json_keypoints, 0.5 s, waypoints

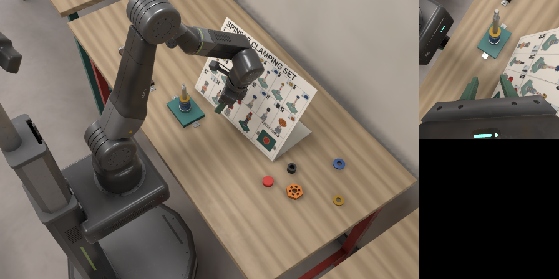R 451 -7 992, -21 28 -93, 80 59 0, 50. Base. Camera -123 -792 2249, 31 46 -83, 83 -56 0
{"arm": {"points": [476.2, -41.0, 1104.5, 422.5, -27.6, 992.4, 478.7, 13.9, 992.3]}, "base": [0.0, 0.0, 0.000]}

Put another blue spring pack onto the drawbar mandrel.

{"arm": {"points": [501.8, -177.4, 1126.0, 455.9, -125.3, 1020.7, 533.1, -115.3, 1020.7]}, "base": [0.0, -0.1, 0.000]}
